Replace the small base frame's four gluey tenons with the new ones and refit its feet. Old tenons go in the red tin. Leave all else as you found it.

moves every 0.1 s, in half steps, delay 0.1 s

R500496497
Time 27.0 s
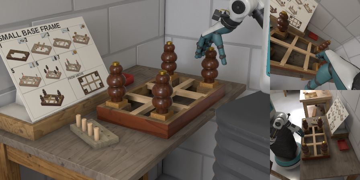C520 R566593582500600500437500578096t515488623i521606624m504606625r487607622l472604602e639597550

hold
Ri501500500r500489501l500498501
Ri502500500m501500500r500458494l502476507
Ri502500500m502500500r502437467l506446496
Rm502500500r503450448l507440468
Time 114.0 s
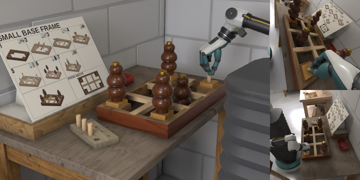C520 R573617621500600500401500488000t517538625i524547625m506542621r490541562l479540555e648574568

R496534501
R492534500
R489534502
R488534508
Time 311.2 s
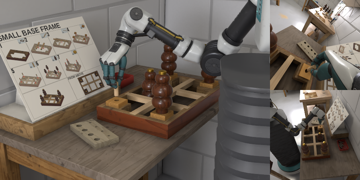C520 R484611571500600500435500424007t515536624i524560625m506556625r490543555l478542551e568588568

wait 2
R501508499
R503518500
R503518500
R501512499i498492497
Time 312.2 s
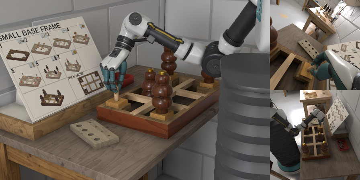C520 R484616571499600500435500424007t515536624i524559625m506556625r490543555l478542551e569589567

R501502499
R501504499i498492497
R503506500t501514496i498491497m500495498
R504508502t502515495i498490497m500494498
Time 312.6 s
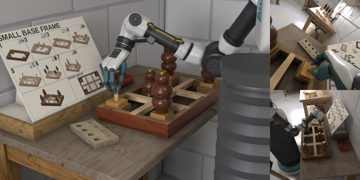C520 R484616571499600500435499424007t515536624i524559625m506556625r490543555l478542551e569589567

R503510500t502516494i498490496
R503510497
R502510496
R500512497
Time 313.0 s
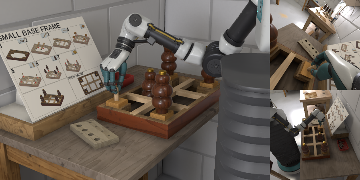C520 R484617572499600500435499424006t515536624i524559625m506555625r490543555l478542551e569589567

R500512500
R501512501
R503512500
hold
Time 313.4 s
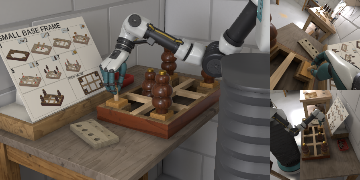C520 R483617572499600500435499424006t515536624i524559625m506555625r490543555l478542551e569589567

R504510499
hold
hold
R499498499500500500500
hold
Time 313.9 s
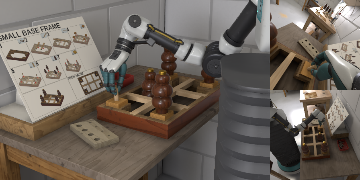C520 R483617572499600500435499424006t515537624i524560625m506555625r490543555l478542551e569589567

R500498497
hold
Rt501514496m500495498
Rt501506498i499495499m500498499
Rt500499500i500501500m500501500
R501498499t500498500i500503500m500503500
Rt500496500i500505500m500505500
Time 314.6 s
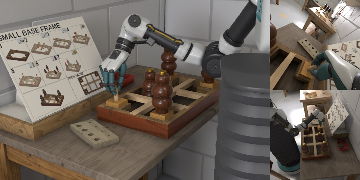C520 R483617572499600500435499424008t515535624i524560625m506555626r490543555l478542551e569589567

hold
Ri500502500
Rt500498500i500499500m500505500r500498504l500499504
Rl500499503
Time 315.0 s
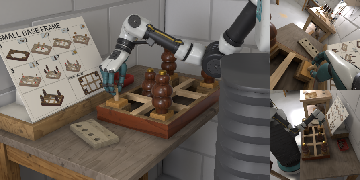C520 R483618572499600500435499424016t515532624i524565625m506560626r490543555l478542551e569589567

R503486497501500499500t500498500r500498507l501498506
R507472496t500502500i500499500m500497499r500499507l501498506
R506462495m500497499l501499505
R506462495t500500501m500499500r500500503
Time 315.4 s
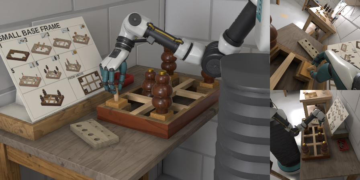C520 R484615572499600500435500424018t515530624i524564625m506564625r490540563l479539557e569589568

R503472497t500504500i500496500m500496500
R501484499
R500494497499500499500t500505500i500496500m500495500
Rt500504500i500496500m500496500
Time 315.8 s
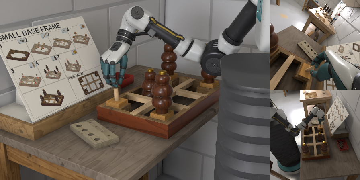C520 R484610572500600500435500424011t515534624i524560625m506559625r490540566l479539560e569588569

R502500496t500504500i500496500m500496500
R502502496t500504500i500495500m500495500
R503504497t500504500i500495500m500495500
R501504499t500504500i500495500
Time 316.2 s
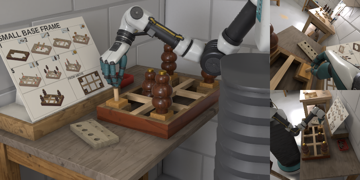C520 R484610571500600500435500424001t515539624i524556625m506554625r490540566l479539560e568588569

R501504499t500505498i499498499m500498499
R501506499t501512496i498494498m500494497r500500498l500500498
R501510499t501518493i498492497m499491496r500500497l501500497
R501510499t500508498i499496499m499496499r500500497
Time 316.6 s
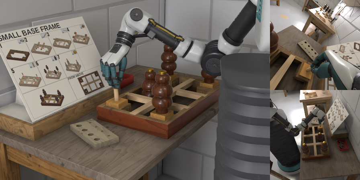C520 R484612571500600500435500424000t516543624i524552625m506551625r490540565l479539559e569588568

R503514500t500503499i499499499m500499500r500500497l501501497
R503520500t500505498i499498499m500499499r500500497
R504524499t500506498r500501498l500501498
R504528499t500508498i499496499m500498500
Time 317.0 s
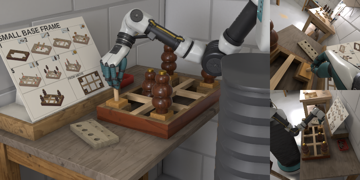C520 R484613571499600500436499424000t515543624i524552625m506549624r490540561l479540555e569588568

R504532499t501509497
R503536497t501510496i499495498m500497499
hold
R503530494t501513495i499495498m500497499r500501499l500500499
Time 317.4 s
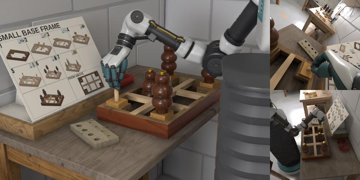C520 R484614572499600501435499424000t515542624i523551625m506548623r490541560l479540554e569589568

hold
Rt501515495i498495498m499496499r499501498
Rt502516494i498494497m499495498l500501499
hold
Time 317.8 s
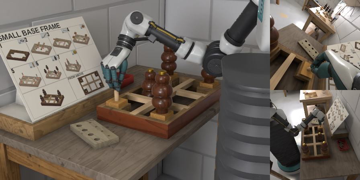C520 R485615572499600501435500424000t515543624i524551625m506548623r490542559l479540554e569589568

R502524493t502518493i498493497m500494498r500500499l500501499
hold
R500524492t502520491i498492496m500493497r500501498l500500499
hold
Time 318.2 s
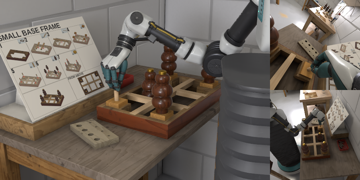C520 R484615572499600501435500424000t515544624i524551625m506548623r490542558l478541553e569589568

R503524494l500500499
R503526494i497492497r500500499
R505526493
hold
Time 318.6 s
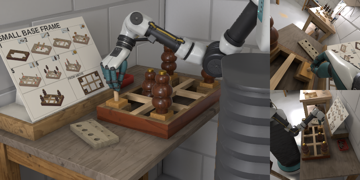C520 R484615571499600501435500424000t516544624i524551624m507548623r490543556l478541551e569589567

R503524494
R502524496
R502526496
hold
hold
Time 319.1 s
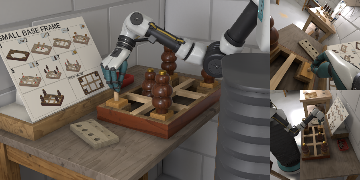C520 R484615571499600501435500424000t516544624i524551625m507548623r490543556l478541551e569589567

hold
R502526496
R503528494
R503530494
R502530496
R500530500
R501530501
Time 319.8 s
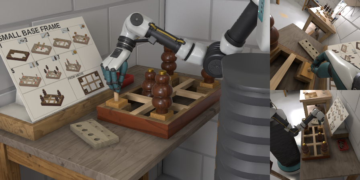C520 R485616571499600501435500424000t516544624i524551625m507547623r490543556l478541551e570589567

R504530502
R507530499
R506530497
R503530494
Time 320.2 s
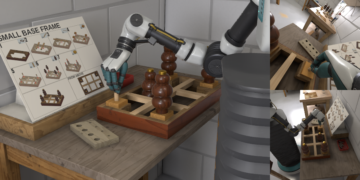C520 R485617571499600500436499424000t516544624i524551625m507547623r490543556l478541551e570589567

R500530494
R499530496
R499530499
R501530499
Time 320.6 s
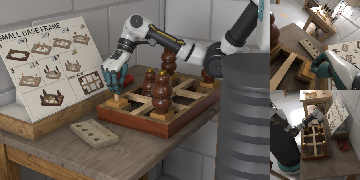C520 R485618571499600500435500424000t516544624i524551625m507547623r490543556l478541551e570590567

R503530500
R504532499
R504532496
R503532497
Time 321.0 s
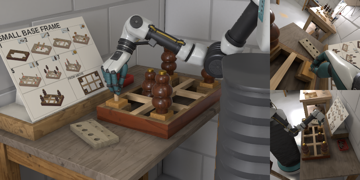C520 R485618571499600500435499424000t516544624i524551625m507547623r490543556l478541551e570590567

hold
hold
R503536497
R503538497
R503540497
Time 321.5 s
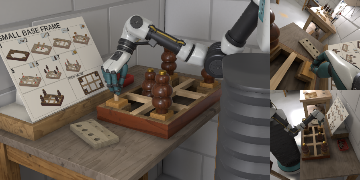C520 R485618571498600501435499424000t516544623i524551625m507547623r490543556l478541551e570590567

hold
hold
R501518499
R499496499t502519492m498494498
R497476497t501507496i499500499m499502500r500499502l501500501
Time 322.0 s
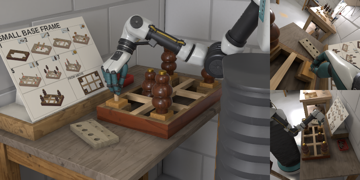C520 R485618571499600500435500424000t516544623i524551625m507548623r490543556l478541551e570590567

R496458496t500501499i499501499m500505501r500496504l501497503
R499458496t499480501i500516500m500520501r500498508l501498505
R502470496t499467502i503526501m501531502r500499507
R503484497t499459501i500532502m500534502l500500503
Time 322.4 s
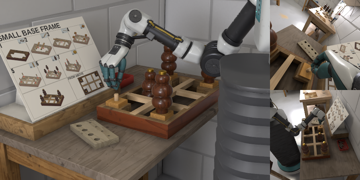C520 R484612571500600500435500424000t516541623i523556625m507555624r490540561l478539554e568588568

Rt500470500i500529500m500529500r500500502
Rt500483499r500500501l500500502
Rr500500501
Rl501500502
